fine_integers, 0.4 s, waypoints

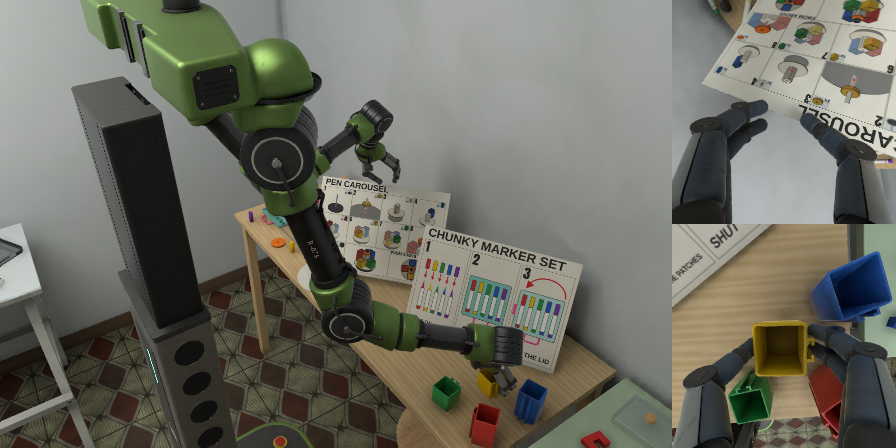R 513 -392 86, 33 -2 -95, -3 -100 1, 51, tips 0 -35 145, 12 33 146, -12 34 146. L 660 230 310, 44 -14 -89, -56 73 -39, 35, tips 0 27 145, 12 -26 146, -12 -26 146. Base. Camera -283 -963 1169, 44 70 -56, 83 -55 -3
51328,-39247,8586,30800,-479,5159,5091,0,-3465,14517,1151,3309,14624,-1151,3364,14627,66000,22999,31021,-9583,25566,-4099,3544,0,2693,14547,1151,-2561,14647,-1152,-2561,14647,0,0,0

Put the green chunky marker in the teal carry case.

53742,-35225,6779,31125,2452,5256,3611,0,-2516,14384,1151,2522,14472,-1151,2526,14468,66002,23001,31021,-9585,25574,-4101,3567,0,2741,14510,1152,-2596,14655,-1151,-2597,14655,-15,-1,0
